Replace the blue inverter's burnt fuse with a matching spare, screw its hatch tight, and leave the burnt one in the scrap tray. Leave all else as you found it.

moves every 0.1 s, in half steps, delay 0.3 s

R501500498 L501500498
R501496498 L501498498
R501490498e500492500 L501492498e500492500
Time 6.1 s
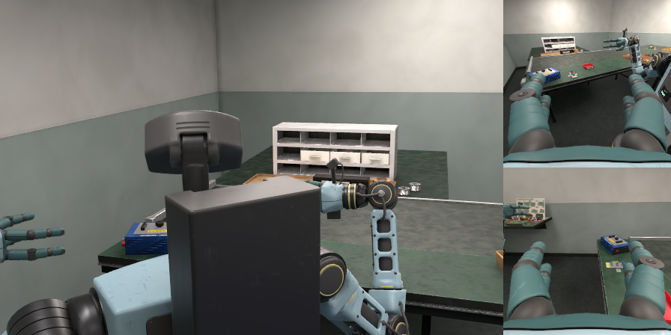C512 R519583558404507529529500596112t519434631i519566631m481566631r481434631e566646506 L396580494571507570570502429112t519566631i519434631m481434631r481566631e373644426

R501482498e500482500 L501482498e500482500
R501472498e498472499 L501470498e500470500
R501462498e499462497 L501460498e500460500
R499450497e500452500 L501450498e500452500
R499440497e503444503 L499442497e497444501
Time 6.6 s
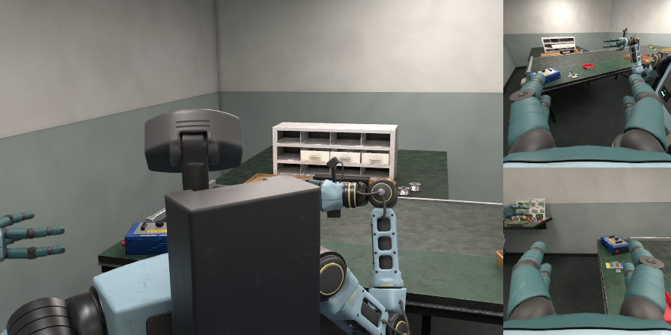C512 R519581558404507529529500596112t519434631i519566631m481566631r481434631e566645506 L396579494571507570570501429112t519566631i519434631m481434631r481566631e373643426

R499432497e506438507 L499434497e492438504
R501436498e504440506 L501436498e495440502
R501440498e503442503 L501438498e497442503
R501444498e500446500 L501444498e500446500
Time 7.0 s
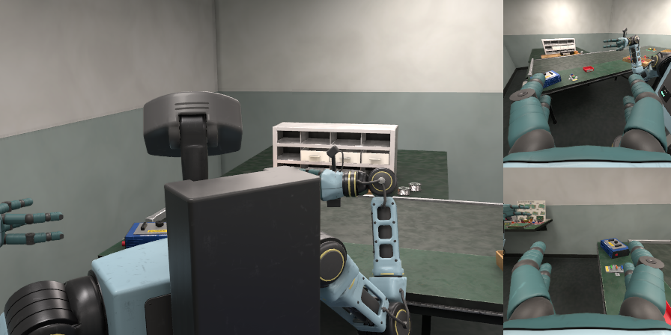C512 R519574558404507529529500596112t519434631i519566631m481566631r481434631e566637506 L396571494571507570570501429112t519566631i519434631m481434631r481566631e373636426

R501444498e500446500 L501444498e500446500
R501446498e498448499 L501448498e503448499
R501446498e498446499 L501446496e502448501
R501444498e500446500 L500444496e500446500
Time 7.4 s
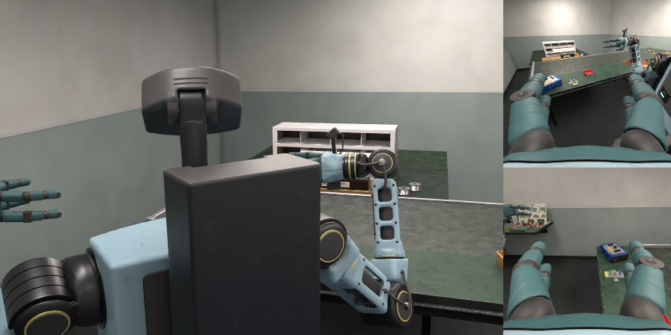C512 R519564558404507529529500596112t519434631i519566631m481566631r481434631e566627507 L396561494571507570570501429112t519566631i519434631m481434631r481566631e372626426

R501444498e500446500 L499444497e500446500
R501446496e498446499 L499446497e501446498
R501444498e498446499 L501446498e501446498
R501442498e500444500 L501444498e500444500
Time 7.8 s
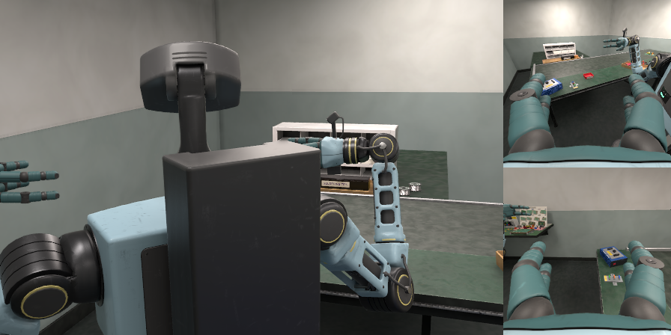C512 R519555558404507529529500596112t519434631i519566631m481566631r481434631e566618507 L396552494571507570570501429112t519566631i519434631m481434631r481566631e372617426

R501444498e500444500 L501444498e500446500
R501446498e499446497 L501446498e502446501
R501446498e499446497 L501446498e502446501
R500444496e500444500 L501444496e500444500
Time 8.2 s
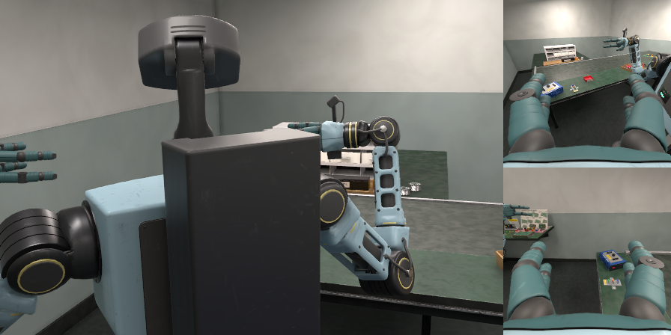C512 R519546558404507529529500596112t519434631i519566631m481566631r481434631e566609507 L396543494571507570570501429112t519566631i519434631m481434631r481566631e372607426

R500442496e502444501 L501442496e497444501
R500444496e500446500 L501444496e500446500
R501442498e500444500 L501444498e500444500
R501444498e498444499 L501444498e502446501
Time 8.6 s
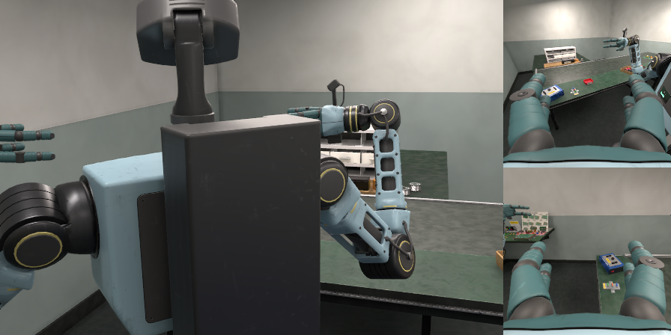C512 R519537558404507529529500596112t519434631i519566631m481566631r481434631e566600507 L396534494571507570570501429112t519566631i519434631m481434631r481566631e372598426

R501444498e500444500 L499444497e500444500
R501444498e500446500 L499444497e500446500
R501446498e500446500 L499446497e500446500
R501444498e500446500 L501444498e500446500
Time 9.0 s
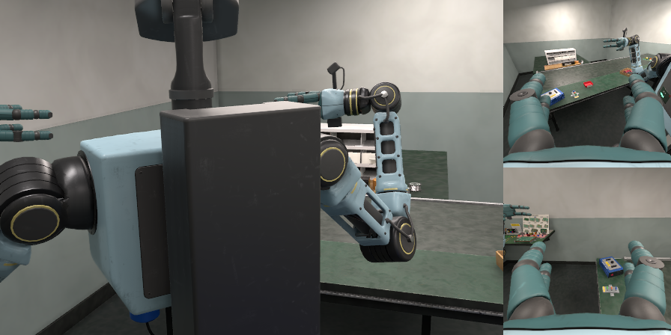C512 R519527558404507529529500596112t519434631i519566631m481566631r481434631e566591507 L396524494571507570570501429112t519566631i519434631m481434631r481566631e372589426

R501446498e500446500 L501446498e500446500
R501448498e498448499 L501448498e501448498
R501452496e497452497 L501454496e505452498
R500460496e494458493 L501462496e508458496
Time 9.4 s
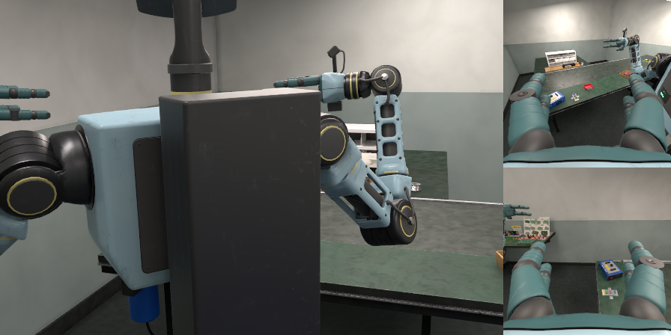C512 R519518558404507529529500596112t519434631i519566631m481566631r481434631e566582507 L396515494571507570570501429112t519566631i519434631m481434631r481566631e372580426

R500470496e496468494 L501472496e508470496
Re497480497 L501482498e504480500
R501492498
hold
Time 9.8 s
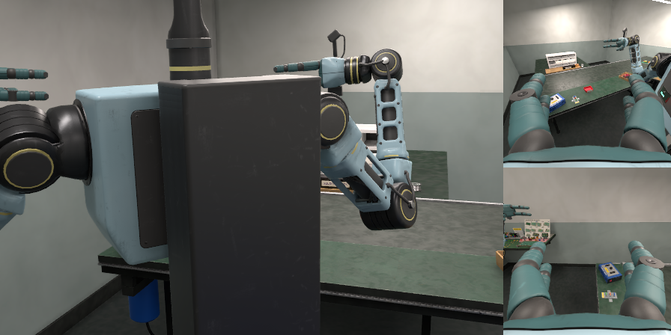C512 R519510558404507529529500596112t519434631i519566631m481566631r481434631e566574507 L396507494571507570570501429112t519566631i519434631m481434631r481566631e373572426

hold
hold
hold
B502501498
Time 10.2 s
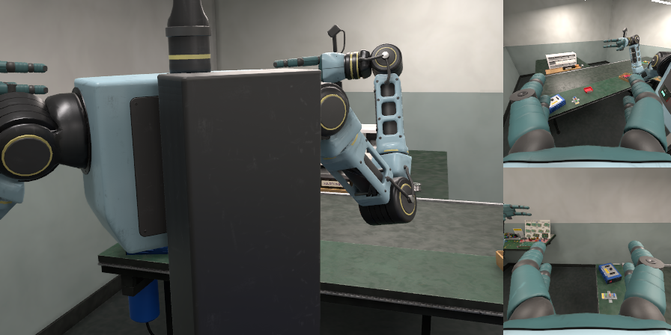C512 R519508558404507529529501596112t519434631i519566631m481566631r481434631e565571506 L396505494571507570570501429112t519566631i519434631m481434631r481566631e374570426

B507505492
B513511484
B521516475
B528521467
B534526460
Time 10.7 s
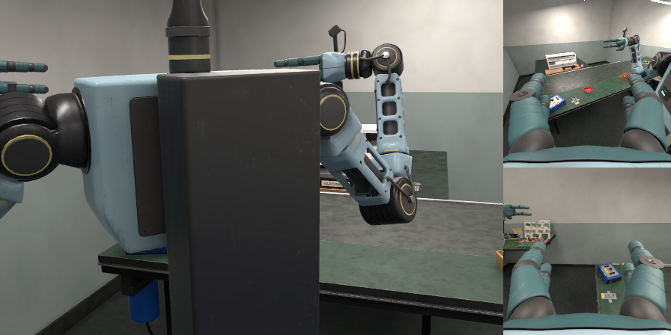C512 R520508558405507529529500596112t519434631i519566631m481566631r481434631e565571506 L396505495572507569569502428112t519566631i519434631m481434631r481566631e372570427

B540530453
B545533447
B550536442
B553538438
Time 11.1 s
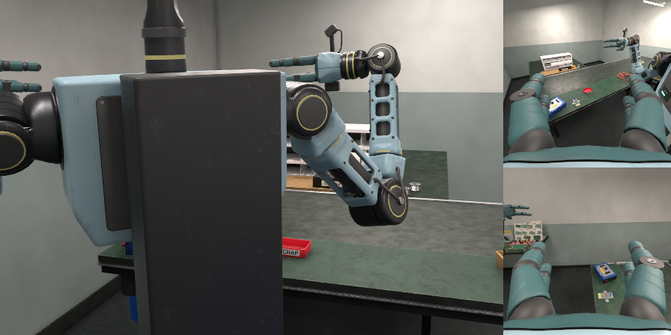C512 R518508560408507538538500593112t519434631i519566631m481566631r481434631e559571504 L389505509578507563563502422112t519566631i519434631m481434631r481566631e360570443

B557540434
B559542431
B560543430
B560543430
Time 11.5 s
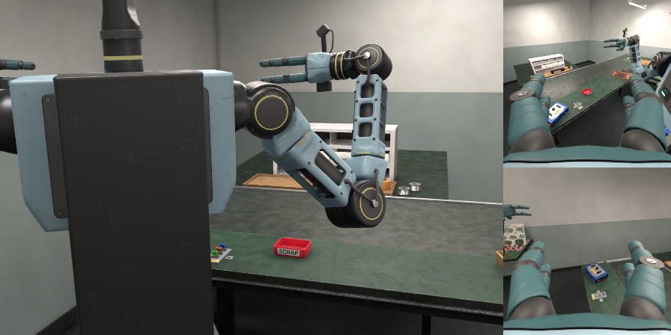C512 R515508563415507552552500585112t519434631i519566631m481566631r481434631e546571502 L379505534587507549549502413112t519566631i519434631m481434631r481566631e340569474

B560542431
B559541432
B556539435
B552537439
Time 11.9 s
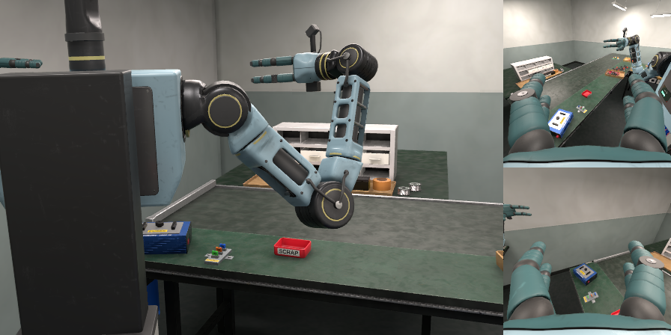C512 R512508569427507568568500573112t519434631i519566631m481566631r481434631e531571502 L374505567595507531531501405112t519566631i519434631m481434631r481566631e324569516

B548535444
B543532449
B538528456
B532523463
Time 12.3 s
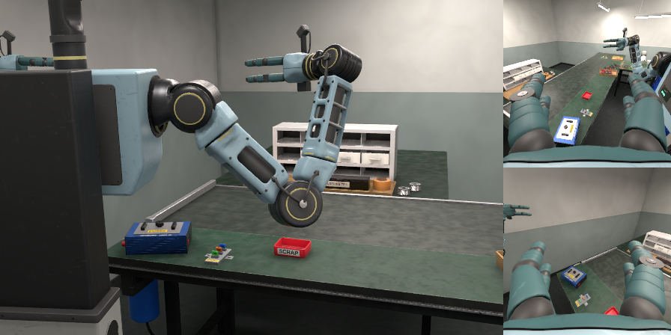C512 R511508574441507581581500559112t519434631i519566631m481566631r481434631e518571505 L375506599599507512512501401112t519566631i519434631m481434631r481566631e316569557

L502498494 B525519470
B518514478
B511509487
hold
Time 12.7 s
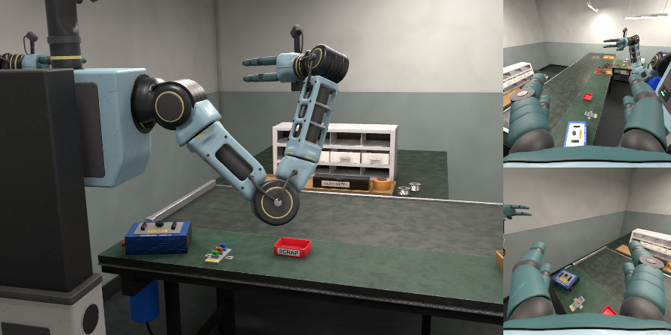C512 R511508578453507588588500548112t519434631i519566631m481566631r481434631e508571508 L379505621600507499499501400112t519566631i519434631m481434631r481566631e316569587

hold
hold
hold
hold
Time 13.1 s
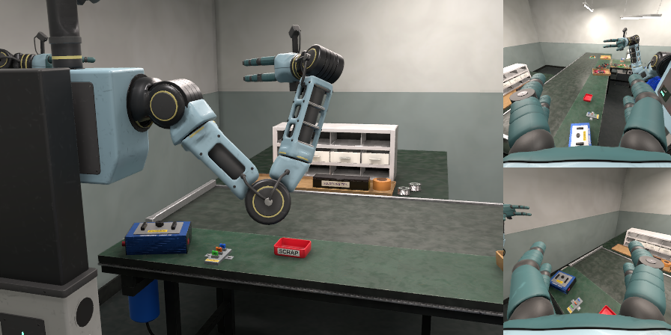C512 R511508579456507590590500544112t519434631i519566631m481566631r481434631e505571510 L381505628600507495495501400112t519566631i519434631m481434631r481566631e316570597

hold
hold
hold
hold
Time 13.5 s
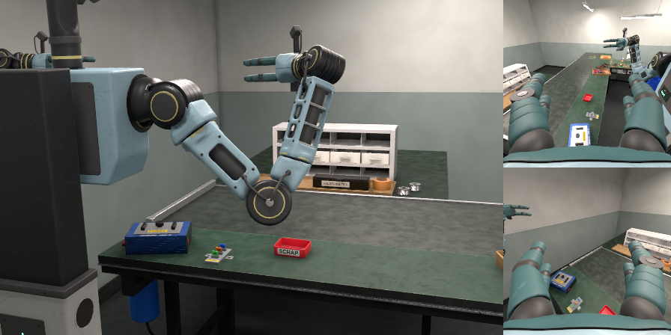C512 R512508579456507590590500544112t519434631i519566631m481566631r481434631e505571510 L382505627600507495495502400112t519566631i519434631m481434631r481566631e316569597

hold
hold
hold
R491496501501496503500
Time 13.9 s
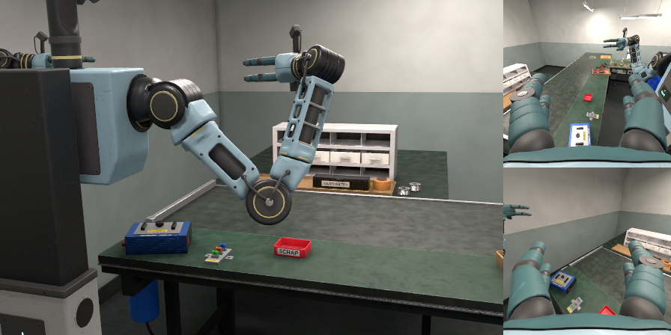C512 R512508579456507590590500544112t519434631i519566631m481566631r481434631e505571510 L382505627600507495495501400112t519566631i519434631m481434631r481566631e316569597

R479492505502490511500e500500500
R460486515504478525500e499500497
R443478522504466542500e498500495
R428470529501452560500e498502495
R421462530497442582500e495502496
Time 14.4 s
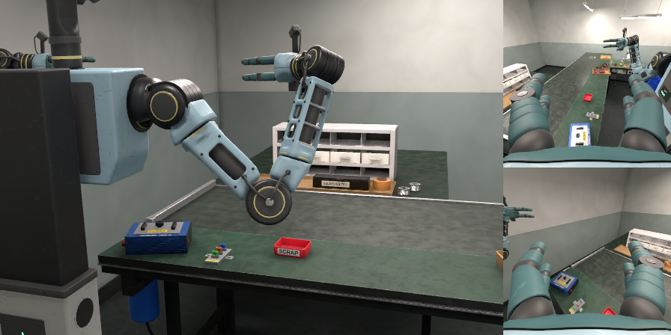C512 R510508580453505588588503547112t519434631i519566631m481566631r481434631e505571510 L382505627600507495495501400112t519566631i519434631m481434631r481566631e316569597

R424454532489432605500e493504495
R440452535478424628500e490506492
R467460548462420650500e489508490
R500484575444416669500e486510486
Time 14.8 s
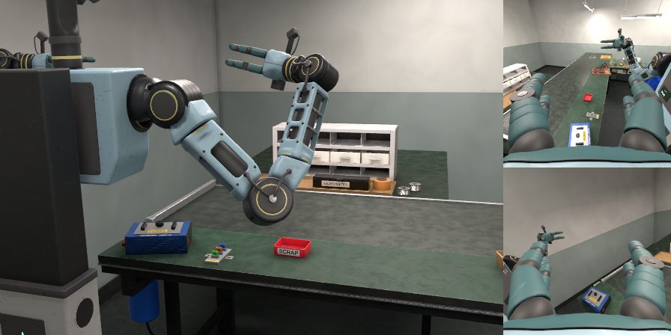C512 R498502584433485573566531568112t519434631i519566631m481566631r481434631e505571509 L382505627600507495495501400112t519566631i519434631m481434631r481566631e316569597

R532528610421414686500e484510486
R552594649398412701500e480512484
R567670682377412717500e479514488
R561744699362414730500e477516498
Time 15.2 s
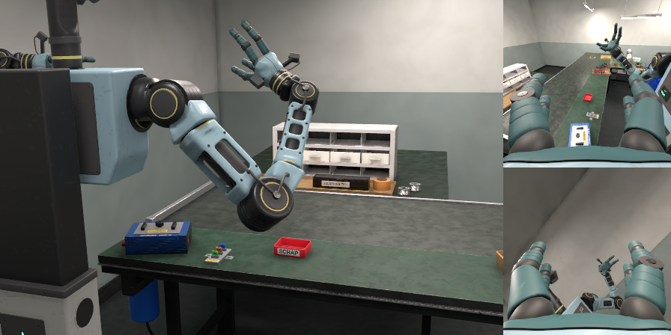C512 R493495593438440550484572567112t519434631i519566631m481566631r481434631e504572508 L382505627600507495495501400112t519566631i519434631m481434631r481566631e316570597

R520814689351416737500
R457856652347422736500
R418844606353438725500
R420788566366462706500e481524551
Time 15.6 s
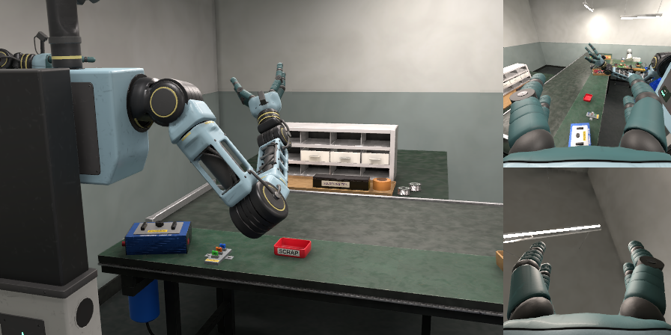C512 R505522623490439579401511496112t519434631i519566631m481566631r481434631e501574506 L382505627600507495495501400112t519566631i519434631m481434631r481566631e316569597

R434718540379486683500e481524568
R444666520387504663500e484520577
R439628503391514645500e483516581
R431598490396518626500e486510578
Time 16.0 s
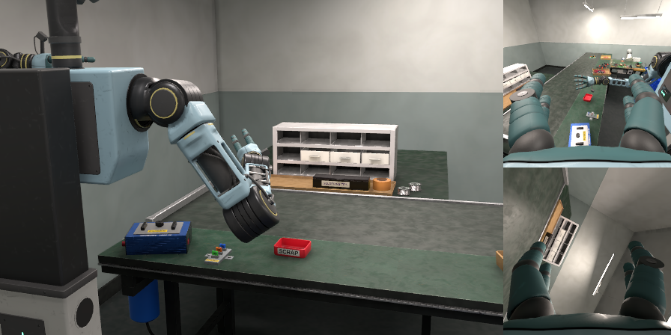C512 R495577643492511599465407508112t519434631i519566631m481566631r481434631e497578511 L382505627600507495495501400112t519566631i519434631m481434631r481566631e316569597

R429572478400520608500
R437548475410520588500
R453528476421520569500
R472512483436520551500e491496554
